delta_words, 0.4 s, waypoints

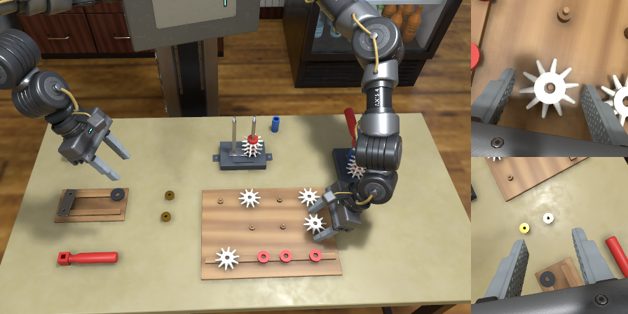R -240 673 486, 49 87 -11, -22 0 -98, 47. L 221 886 462, -50 87 -2, -5 0 100, 70. Base. Camera 1672, 1 80 60, 100 -2 0

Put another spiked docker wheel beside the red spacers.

R right 0 L right 0 tipaway 0 close 46 B500500500
